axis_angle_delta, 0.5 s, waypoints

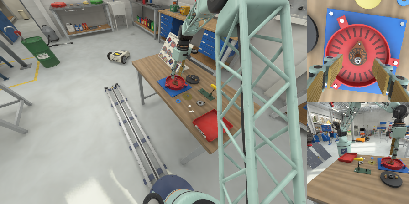R 814 505 115, 0 0 -100, -90 43 0, 72. Base. Camera 43 252 697, 52 34 -78, 55 -83 0

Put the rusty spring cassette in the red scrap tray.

position: 0.0 0.0 -7.0; rotation: 0.56 -0.83 -0.06 0.2
base: 0.0 0.0 0.0
